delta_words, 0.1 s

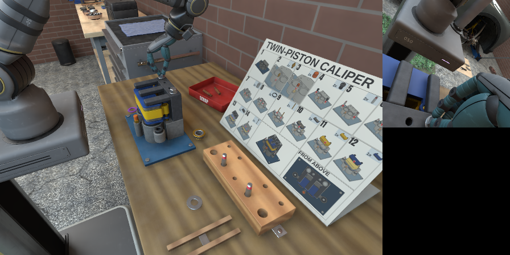R -102 270 630, 1 100 0, -100 1 7, 2, tips 15 32 104, 20 43 104, 4 48 105. Base. Camera 457, -2 62 79, 100 3 0

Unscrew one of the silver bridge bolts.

R right 1 down 6 away 2 tipaway 0 close 2t500509495i499499499m501496497 B500500500
